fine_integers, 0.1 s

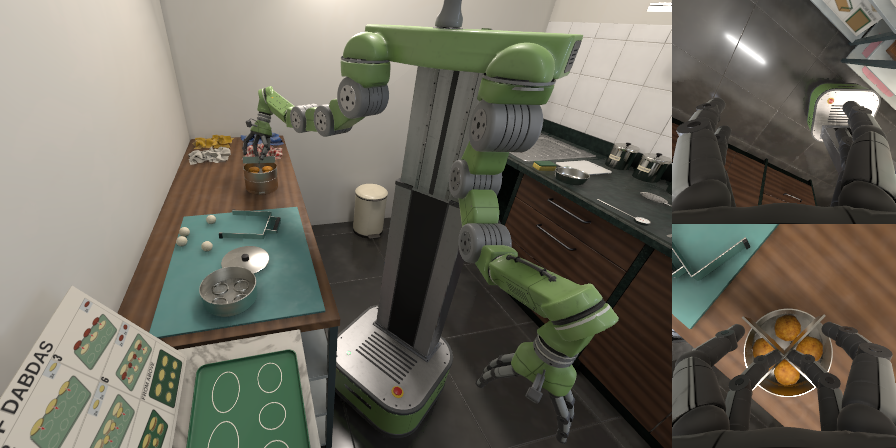R 70 -784 172, 40 7 -91, 15 -99 -1, 86, tips 18 -51 147, 18 50 147, -18 11 148, -18 -11 148. L 343 452 84, 0 0 -100, 0 -100 0, 126, tips 18 74 147, 18 -74 147, -18 -74 147, -18 74 147. Base. Camera 859 406 708, -63 -56 -54, -68 73 3
7001,-78383,17241,-30239,-2314,-6485,8576,1846,-5138,14667,1842,5038,14661,-1842,1082,14818,-1842,-1083,14829,34255,45242,8399,-31414,5,20,12610,1842,7400,14657,1842,-7408,14653,-1842,-7408,14653,-1842,7408,14653,0,0,0

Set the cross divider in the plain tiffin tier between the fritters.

6746,-78922,16799,-30334,-2321,-6453,8551,1846,-5050,14713,1842,5090,14659,-1842,-227,14308,-1842,224,14321,34288,45247,8387,-31422,5,12,12610,1842,7402,14656,1842,-7410,14652,-1842,-7410,14652,-1842,7410,14652,5,3,1
